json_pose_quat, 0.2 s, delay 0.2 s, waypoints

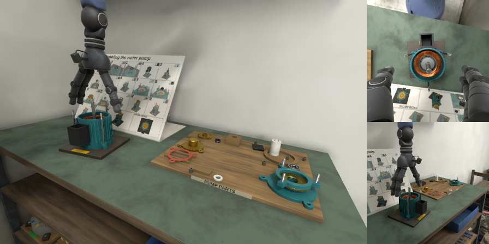R 685 -66 159, -7 5 -100, 15 99 4, 152, tips 0 -93 177, 15 90 178, -15 90 178. Base. Camera 141 -498 303, 93 20 -30, 22 -97 4
{"arm": {"position": [0.685, -0.066, 0.159], "rotation": [0.038, -0.074, -0.996, -0.021], "gripper": 0.152, "thumb": [0.000, -0.093, 0.177], "index": [0.015, 0.090, 0.178], "middle": [-0.015, 0.090, 0.178]}, "base": [0.000, 0.000, 0.000]}

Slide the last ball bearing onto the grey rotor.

{"arm": {"position": [0.685, -0.127, 0.208], "rotation": [0.035, 0.059, -0.998, -0.016], "gripper": 0.126, "thumb": [0.000, -0.075, 0.177], "index": [0.015, 0.072, 0.179], "middle": [-0.015, 0.070, 0.178]}}
